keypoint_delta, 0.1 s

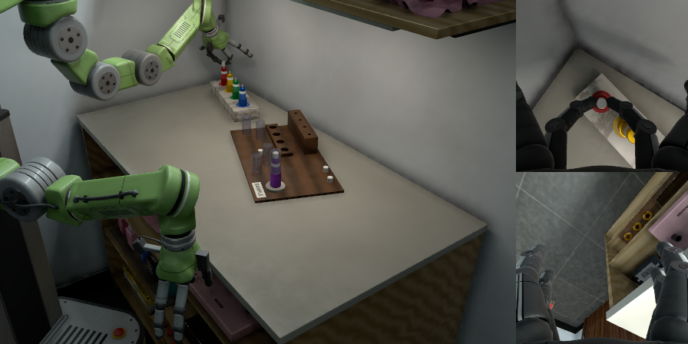R -143 716 724, 0 100 0, 28 0 96, 126, tips 18 -74 147, 18 74 147, -18 74 147, -18 -74 147. L -126 618 1874, 25 80 54, 91 0 -42, 126, tips 18 98 131, 18 -102 130, -18 -14 146, -18 13 147. Base. Camera 1556, 0 51 86, 100 1 0

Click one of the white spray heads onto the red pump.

R500500500 L501501500i500499499m500502501r500499500 B500500500
